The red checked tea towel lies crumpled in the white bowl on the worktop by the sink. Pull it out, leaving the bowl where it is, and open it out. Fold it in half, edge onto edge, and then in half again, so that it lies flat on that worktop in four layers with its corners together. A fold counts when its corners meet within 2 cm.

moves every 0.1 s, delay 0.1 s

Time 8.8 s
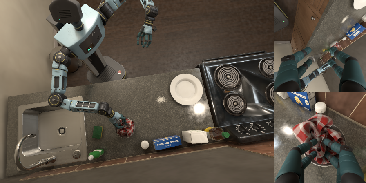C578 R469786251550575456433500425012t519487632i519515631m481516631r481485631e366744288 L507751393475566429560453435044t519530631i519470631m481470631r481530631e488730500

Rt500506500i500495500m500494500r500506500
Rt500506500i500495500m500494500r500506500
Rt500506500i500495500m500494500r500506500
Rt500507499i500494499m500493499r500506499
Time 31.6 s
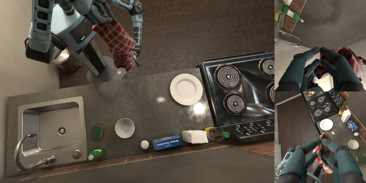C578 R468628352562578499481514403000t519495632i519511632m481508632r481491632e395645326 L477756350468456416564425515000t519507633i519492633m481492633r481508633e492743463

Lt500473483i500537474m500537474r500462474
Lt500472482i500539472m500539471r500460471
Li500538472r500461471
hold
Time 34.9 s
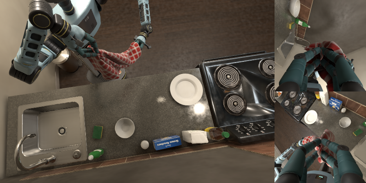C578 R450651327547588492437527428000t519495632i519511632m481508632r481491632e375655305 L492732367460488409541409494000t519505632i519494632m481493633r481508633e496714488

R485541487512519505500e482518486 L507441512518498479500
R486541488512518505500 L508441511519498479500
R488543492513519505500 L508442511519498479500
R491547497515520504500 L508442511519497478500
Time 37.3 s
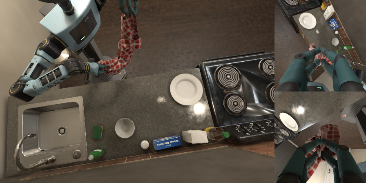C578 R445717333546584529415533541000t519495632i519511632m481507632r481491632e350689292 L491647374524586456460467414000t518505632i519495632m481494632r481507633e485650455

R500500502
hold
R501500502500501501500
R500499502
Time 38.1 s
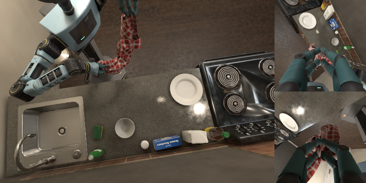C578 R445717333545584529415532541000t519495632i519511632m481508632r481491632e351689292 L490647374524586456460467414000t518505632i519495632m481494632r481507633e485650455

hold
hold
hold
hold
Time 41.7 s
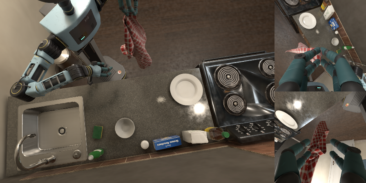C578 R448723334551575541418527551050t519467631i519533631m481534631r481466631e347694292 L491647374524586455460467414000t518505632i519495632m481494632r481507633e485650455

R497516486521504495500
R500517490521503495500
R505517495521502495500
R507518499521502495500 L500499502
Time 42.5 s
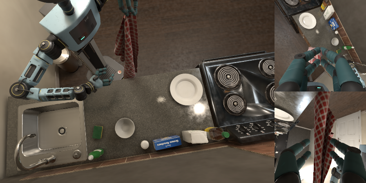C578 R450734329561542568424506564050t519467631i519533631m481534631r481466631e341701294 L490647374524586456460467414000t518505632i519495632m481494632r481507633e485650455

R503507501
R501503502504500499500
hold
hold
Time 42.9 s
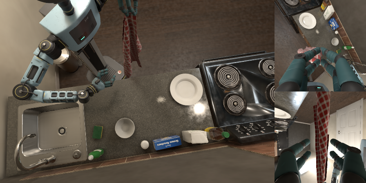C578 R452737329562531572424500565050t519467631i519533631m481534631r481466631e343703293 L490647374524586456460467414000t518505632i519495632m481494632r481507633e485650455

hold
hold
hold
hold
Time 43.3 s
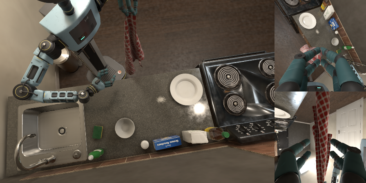C578 R452737329562531572424500565050t519467631i519533631m481534631r481466631e343703293 L490647374524586456460467414000t518505632i519495632m481494632r481507633e485650455

hold
hold
hold
hold
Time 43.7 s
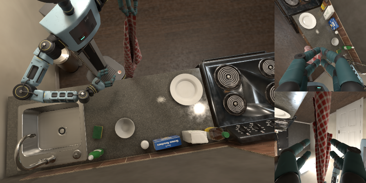C578 R452737329562531572424500565050t519467631i519533631m481534631r481466631e343703293 L490647374524586456460467414000t518505632i519495632m481494632r481507633e485650455

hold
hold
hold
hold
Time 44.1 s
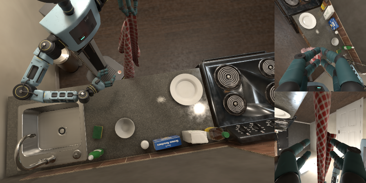C578 R452737329562531572424500565050t519467631i519533631m481534631r481466631e343703293 L490647374524586456460467414000t518505632i519495632m481494632r481507633e485650455

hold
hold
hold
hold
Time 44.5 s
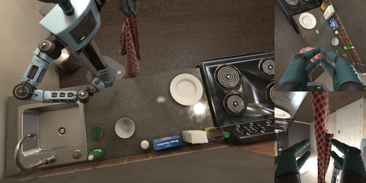C578 R452737329562531572424500565050t519467631i519533631m481534631r481466631e343703293 L490647374524586456460467414000t518505632i519495632m481494632r481507633e485650455

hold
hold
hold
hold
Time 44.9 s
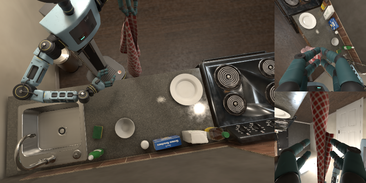C578 R452737329562531572424500565050t519467631i519533631m481534631r481466631e343703293 L490647374524586456460467414000t518505632i519495632m481494632r481507633e485650455

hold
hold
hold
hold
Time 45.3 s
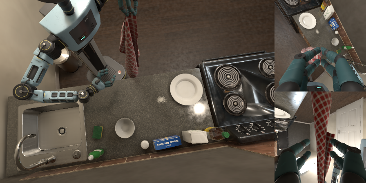C578 R452737329562531572424500565050t519467631i519533631m481534631r481466631e343703293 L490647374524586456460467414000t518505632i519495632m481494632r481507633e485650455

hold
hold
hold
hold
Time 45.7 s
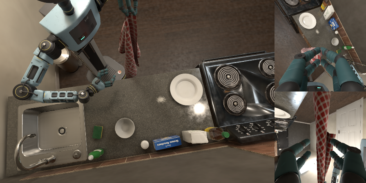C578 R452737329562531572424500565050t519467631i519533631m481534631r481466631e343703293 L490647374524586456460467414000t518505632i519495632m481494632r481507633e485650455

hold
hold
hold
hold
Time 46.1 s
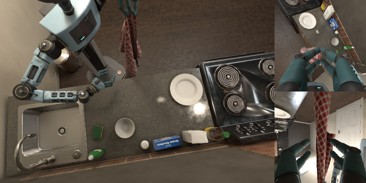C578 R452737329562531572424500565050t519467631i519533631m481534631r481466631e343703293 L490647374524586456460467414000t518505632i519495632m481494632r481507633e485650455

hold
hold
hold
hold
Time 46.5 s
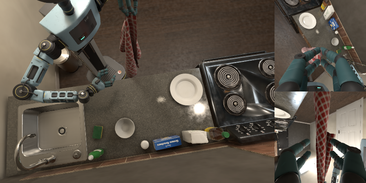C578 R452737329562531572424500565050t519467631i519533631m481534631r481466631e343703293 L490647374524586456460467414000t518505632i519495632m481494632r481507633e485650455

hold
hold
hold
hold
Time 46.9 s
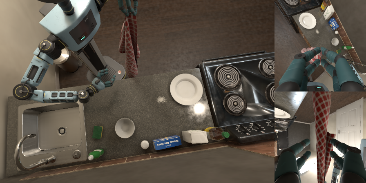C578 R452737329562531572424500565050t519467631i519533631m481534631r481466631e343703293 L490647374524586456460467414000t518505632i519495632m481494632r481507633e485650455

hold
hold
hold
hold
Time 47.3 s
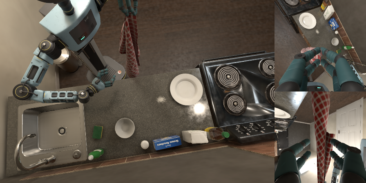C578 R452737329562531572424500565050t519467631i519533631m481534631r481466631e343703293 L490647374524586456460467414000t518505632i519495632m481494632r481507633e485650455

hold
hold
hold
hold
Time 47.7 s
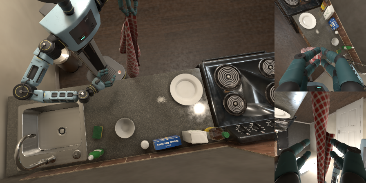C578 R452737329562531572424500565050t519467631i519533631m481534631r481466631e343703293 L490647374524586456460467414000t518505632i519495632m481494632r481507633e485650455

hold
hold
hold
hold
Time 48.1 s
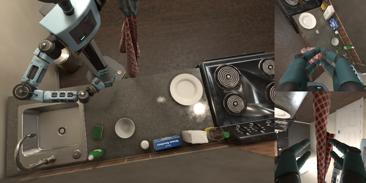C578 R452737329562531572424500565050t519467631i519533631m481534631r481466631e343703293 L490647374524586456460467414000t518505632i519495632m481494632r481507633e485650455

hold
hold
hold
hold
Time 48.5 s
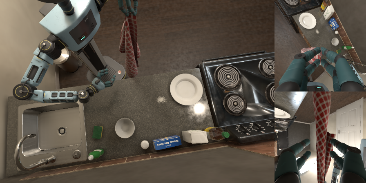C578 R452737329562531572424500565050t519467631i519533631m481534631r481466631e343703293 L490647374524586456460467414000t518505632i519495632m481494632r481507633e485650455

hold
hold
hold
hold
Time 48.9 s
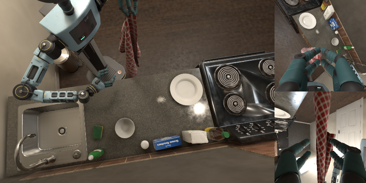C578 R452737329562531572424500565050t519467631i519533631m481534631r481466631e343703293 L490647374524586456460467414000t518505632i519495632m481494632r481507633e485650455

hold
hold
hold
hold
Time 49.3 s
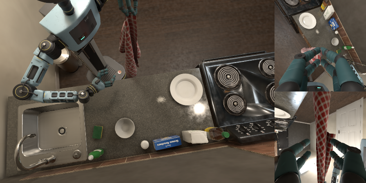C578 R452737329562531572424500565050t519467631i519533631m481534631r481466631e343703293 L490647374524586456460467414000t518505632i519495632m481494632r481507633e485650455

R502499504500501500500t500504500i500496500m500497500r500504500 L501500502500498501500
R505499506500503500500t500505500i500495500m500495500r500505500 L503500503499496502500
R509499510501505499500t500505500i500495500r500505500 L505500503498493503500
R513500513501507499500t500505500i500495500m500495500r500505500 L507499504497490505500
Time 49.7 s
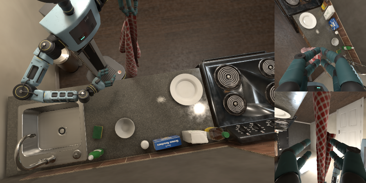C578 R452737330563531571425500566045t519469631i519531631m481532631r481468631e343703293 L491647374524587456462466414000t518505632i519495632m481494632r481507633e485650455

R514500516501508499500t500501500i500498500m500499500r500502500 L510499505496487506500
R515499516501508499500t500506499i500492499m500492499r500508499 L512499505495484508500
R515499516501508498500t500501500i500499500m500498500r500502500 L515499506495480510500
R515499516501508498500t500504499i500494499m500495499r500506499e511498495 L517500506494477511500
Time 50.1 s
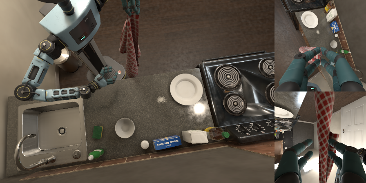C578 R457737334569529566431500572037t519473631i519527631m481528631r481473631e345703292 L494647375524586455476461411000t519505632i519495632m481494632r481507633e486651456

R515499516501508498500t500499500i500502500m500501500r500499500 L519500506494475512500
R515499516501508499500 L519499506494475512500
R515499516501508499500 L519499506494475513500
R515500516501508499500 L519499506494475513500
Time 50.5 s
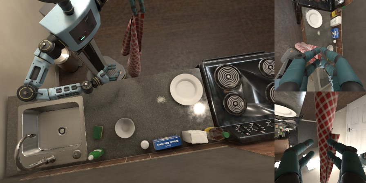C578 R463737339575527560437500578033t519475631i519525631m481525630r481476631e349703291 L500647376524586456506453412000t519505632i519495632m481494632r481507633e486651457

R516500516500508499500 L519500506493475513500
R516500517500508499500 L519500506493474513500
R517500517500508499500 L519499506494474512500e498499501
R517500517501508499500 L519499507494475512500e498498499
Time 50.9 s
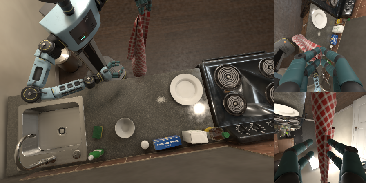C578 R468737344580526554445500583035t519475631i519526631m481526631r481475631e355703289 L507647378524587456538450422000t519505632i519495632m481494632r481507633e487652457

R516500517501507499500 L517499506494477511500
R516500517501507499500 L515499505495479510500
R516500517500508499500 L512499504495482509500
R516500516500508499500 L510499504496485507500
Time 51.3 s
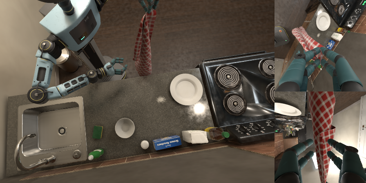C578 R474737349585524547452500588035t519475631i519526631m481526631r481475631e363703288 L513647379524587457564453439000t519505632i519495632m481494632r481507633e486651457

R516500516500508499500 L507499503497488506500
R516500516500507499500 L505499503498491504500
R514500515500506499500
R510500511500505499500
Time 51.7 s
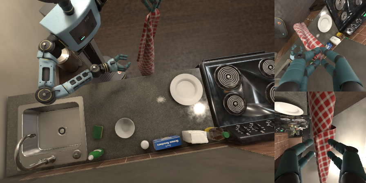C578 R480737354589523539460500592035t519475631i519526631m481526631r481475631e373703288 L516647380524587458576456452000t519505632i519495632m481494632r481507633e486651457

R505500507
hold
hold
R499499501
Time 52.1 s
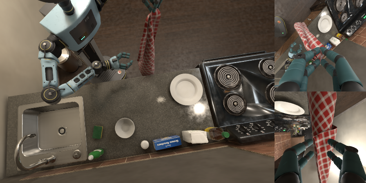C578 R483738357591523535464500593035t519475631i519526631m481526631r481475631e379703288 L517647380524587458577456454000t519505632i519495632m481494632r481507633e486651457

hold
hold
hold
hold
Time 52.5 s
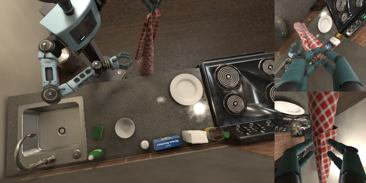C578 R483737357591523535464500593035t519475631i519526631m481526631r481475631e379703288 L517647380524587458577456453000t519505632i519495632m481494632r481507633e486651457

hold
hold
hold
hold
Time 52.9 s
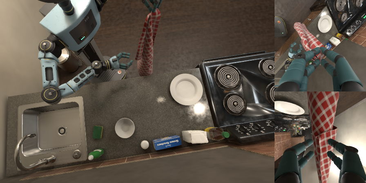C578 R483737357591523535464500593035t519475631i519526631m481526631r481475631e379703288 L517647380524587458577456453000t519505632i519495632m481494632r481507633e486651457

hold
hold
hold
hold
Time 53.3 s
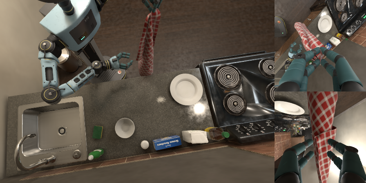C578 R483737357591523535464500593035t519475631i519526631m481526631r481475631e379703288 L517647380524587458577456453000t519505632i519495632m481494632r481507633e486651457

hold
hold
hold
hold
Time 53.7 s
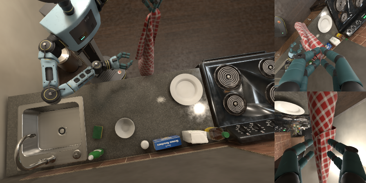C578 R483737357591523535464500593035t519475631i519526631m481526631r481475631e379703288 L517647380524587458577456453000t519505632i519495632m481494632r481507633e486651457

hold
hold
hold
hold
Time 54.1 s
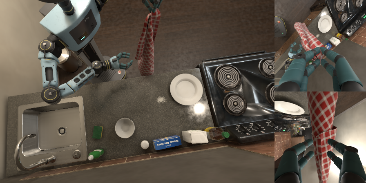C578 R483737357591523535464500593035t519475631i519526631m481526631r481475631e379703288 L517647380524587458577456453000t519505632i519495632m481494632r481507633e486651457

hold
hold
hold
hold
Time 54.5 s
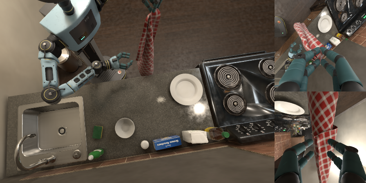C578 R483737357591523535464500593035t519475631i519526631m481526631r481475631e379703288 L517647380524587458577456453000t519505632i519495632m481494632r481507633e486651457

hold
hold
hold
R504499500498500499500t500502500i500497500m500497500r500502500
R509497498496499498500i500496500r500504500
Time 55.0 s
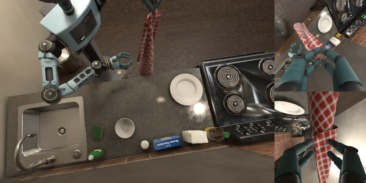C578 R483737357591523535464500593035t519475631i519526631m481526631r481475631e379703288 L517647380524587458577456453000t519505632i519495632m481494632r481507633e486651457

R516496496492498497500t500508498i500488497m500488497r500512497
R521494495490498496500t500502500i500496500m500497500r500504500
R523495497490498497500t500507498i500490497m500490497r500510497
R524497499492498497500t500497501i500505501m500504501r500495501
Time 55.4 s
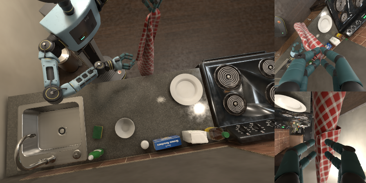C578 R489736356591523535462509592023t519480630i519519630m481519630r481482630e382702289 L517647380524587458577456453000t519505632i519495632m481494632r481507633e486651457

R523499503i500505501m500504501r500495501
R521501505m500506502r500493502
R517501506
R513501505 L498500501499500501500
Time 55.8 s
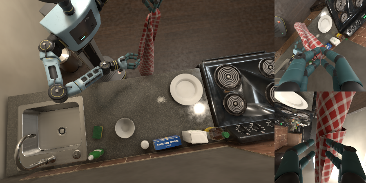C578 R497736356591523535461515591029t519477631i519522631m481522630r481478631e390700291 L517647380524587458577456453000t519505632i519495632m481494632r481507633e486651457

R507501503
hold
R500500501 L498499501500500500500
Rt500504500i500496500m500496500r500505500
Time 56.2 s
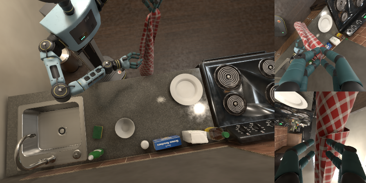C578 R500737357591523535461515591030t519477631i519523631m481523631r481477631e393701292 L517647380523587457577457454000t519505632i519495632m481494632r481507633e486651457

hold
Rt500504500m500496500r500505500
Rt500504500i500496500m500496500r500505500
Rt500504500i500496500m500496500r500505500
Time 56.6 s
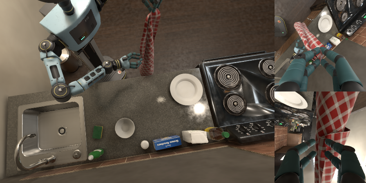C578 R500737357591523535461515591022t519481631i519519631m481519631r481482631e393701292 L517647380523587457577457453000t519505632i519495632m481494632r481507633e486651457

Rt500504500i500496500m500496500r500505500
Rt500504500i500496500m500496500r500505500
Rt500504500i500496500m500496500r500505500
Rt500504500i500496500m500496500r500505500
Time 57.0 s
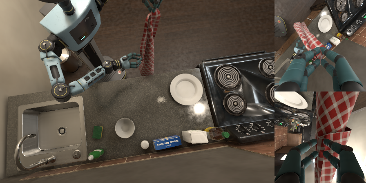C578 R500737357591523535461515591013t519486631i519515631m481515631r481487631e393701292 L517647380523587457577457453000t519505632i519495632m481494632r481507633e486651457

Rt500504500i500496500m500496500r500505500
Rt500504500i500496500m500496500r500505500
Rt500504500i500496500m500496500r500505500
Rt500504500i500499500m500501500r500505500
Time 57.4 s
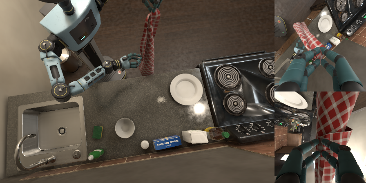C578 R500737357591523535461515591004t519491631i519511631m481510631r481492631e393701292 L517647380523587457577457453000t519505632i519495632m481494632r481507633e486651457

Rt500504500i500502500r500505500
Rt500504500m500502500r500505500
Rt500504500r500504500
Rt500505500
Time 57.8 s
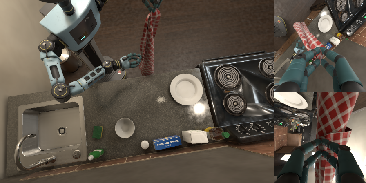C578 R500737357591523535461515591000t519495631i519511631m481512631r481497631e393701292 L517647380523587457577457453000t519505632i519495632m481494632r481507633e486651457

Rt500501500i500499500m500498500r500502499
Rt500506497i500489496m500488496r500512494
Rt500513492i500477489m500476489r500523486
Rt500520487i500467480m500467479r500533476
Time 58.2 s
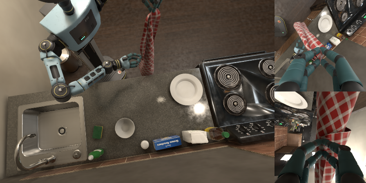C578 R500737357591523535461515591000t519498630i519510630m481511631r481499631e393701292 L517647380523587457577457453000t519505632i519495632m481494632r481507633e486651457

Rt500521486i500467478m500466477r500533473
hold
Rr500532474
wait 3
R497499499500499500500t500518488i500469480m500468479r500531476
R496498498500498500500t500507494i500482489m500480488r500516487
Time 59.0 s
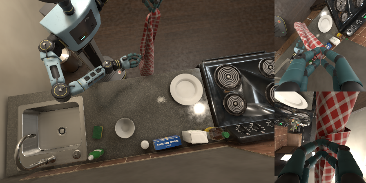C578 R500737357591523535461515591000t519499630i519509630m481510631r481500631e393701292 L517647380523587457577457453000t519505632i519495632m481494632r481507633e486651457

R493498496500496500500t500487500i500503498m500502497r500491498
R492497495500494500500t500479501i500516501m500514500r500476500
R490497494500493500500t500482502m500516501r500477501
R490497494500493500500t500485501
